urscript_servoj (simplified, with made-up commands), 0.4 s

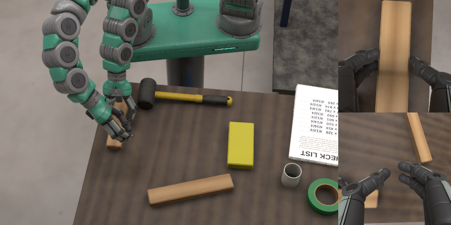R joints 33 9 -8 20 54 27 -37, 658 -247 142, 27 57 -78, 96 -10 26, 12, tips 0 -15 146, 12 14 146, -12 14 146. L joints -23 8 -30 19 37 16 125, 527 -282 22, 49 -9 -86, -19 -98 0, 44, tips 0 30 145, 12 -31 147, -12 -32 146. Camera 1566 -163 1499, -58 3 -82, 10 99 -4
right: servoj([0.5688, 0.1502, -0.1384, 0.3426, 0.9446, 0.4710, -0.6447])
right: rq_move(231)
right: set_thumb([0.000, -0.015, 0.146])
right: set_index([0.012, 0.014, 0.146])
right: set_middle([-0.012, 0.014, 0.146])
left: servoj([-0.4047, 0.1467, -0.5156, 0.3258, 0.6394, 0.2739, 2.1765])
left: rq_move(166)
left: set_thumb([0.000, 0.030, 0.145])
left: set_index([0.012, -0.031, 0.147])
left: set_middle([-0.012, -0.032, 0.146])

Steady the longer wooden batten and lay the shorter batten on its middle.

right: set_thumb([0.000, -0.015, 0.145])
right: set_index([0.012, 0.013, 0.146])
right: set_middle([-0.012, 0.013, 0.146])
left: servoj([-0.3916, 0.1370, -0.5029, 0.3166, 0.6281, 0.2920, 2.1633])
left: rq_move(196)
left: set_thumb([0.000, 0.008, 0.138])
left: set_index([0.012, -0.013, 0.143])
left: set_middle([-0.012, -0.014, 0.142])
